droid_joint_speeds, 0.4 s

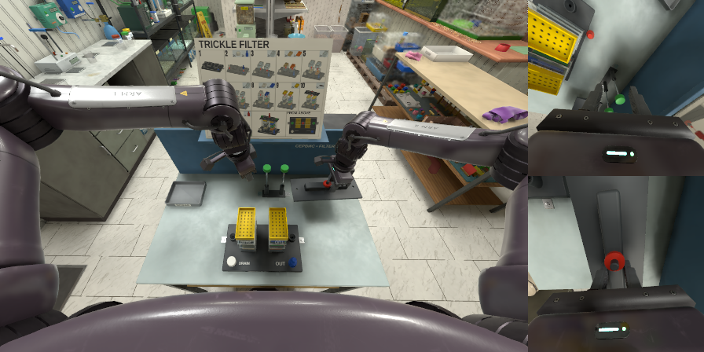R joints 97 43 -118 85 -67 6 40, 530 -270 145, 1 0 -100, 100 5 1, 27. L joints 107 28 -106 105 -71 -1 104, 505 58 270, 25 -8 -96, 87 45 19, 48. Torso joints 872. Base. Head 0 52. Camera 132 -2 725, 61 0 -79, 0 -100 0

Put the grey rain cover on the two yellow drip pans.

[0.34, -0.04, 0.09, 0.62, -0.25, 0.06, 0.63, 0.99, -0.05, 0.01, 0.10, -0.11, -0.03, -0.09, 0.59, 0.56, -0.003, 0.000, 0.000, 0.000, 0.00, 0.00]
